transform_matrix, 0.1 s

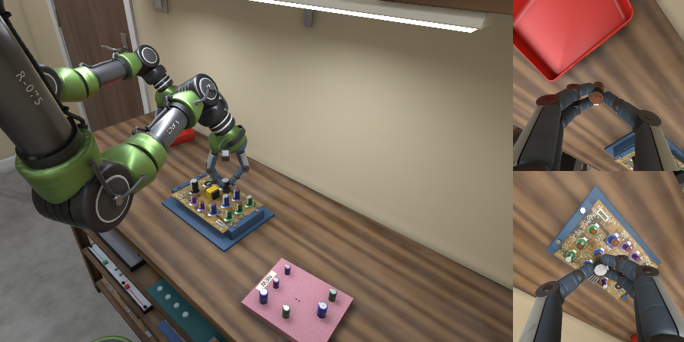R 516 -89 904, -6 3 -100, -74 67 7, 11, tips 0 -14 144, 12 12 146, -12 15 146. L 614 287 881, -3 4 -100, 59 -80 -5, 11, tips 0 14 144, 12 -15 146, -12 -14 146. Base. Camera 38 -633 1415, 61 56 -56, 68 -73 1
right matrix: -0.666 -0.743 -0.064 0.516 -0.746 0.666 0.030 -0.089 0.020 0.067 -0.998 0.904; gripper: 0.011; thumb: 0.000 -0.014 0.144; index: 0.012 0.012 0.146; middle: -0.012 0.015 0.146
left matrix: 0.803 0.595 -0.030 0.614 0.596 -0.802 0.041 0.287 0.000 -0.051 -0.999 0.881; gripper: 0.011; thumb: 0.000 0.014 0.144; index: 0.012 -0.015 0.146; middle: -0.012 -0.014 0.146
base: 0.000 0.000 0.000

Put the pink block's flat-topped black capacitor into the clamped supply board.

right matrix: -0.481 -0.874 -0.075 0.534 -0.877 0.480 0.030 -0.026 0.009 0.080 -0.997 0.905; gripper: 0.000; thumb: 0.000 0.002 0.137; index: 0.012 0.001 0.141; middle: -0.012 -0.001 0.140
left matrix: 0.737 0.675 -0.036 0.623 0.676 -0.736 0.037 0.324 -0.001 -0.051 -0.999 0.881; gripper: 0.000; thumb: 0.000 -0.003 0.137; index: 0.012 0.000 0.139; middle: -0.012 -0.001 0.141
